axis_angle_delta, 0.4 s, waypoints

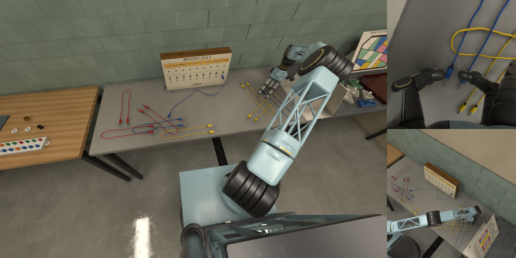R 747 -514 23, -6 9 -99, -60 80 10, 27, tips 0 -26 158, 30 125 157, 0 24 160, -30 125 157. Base. Camera 9 193 781, 52 -8 -85, -14 -99 0

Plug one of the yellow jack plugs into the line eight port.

position: -0.2 0.0 -2.2; rotation: 0.05 0.32 0.95 1.6; gripper: 2.7; thumb: 0.0 -0.1 0.0; index: 0.0 0.0 0.0; middle: 0.0 0.1 0.0; ring: 0.0 0.0 0.0
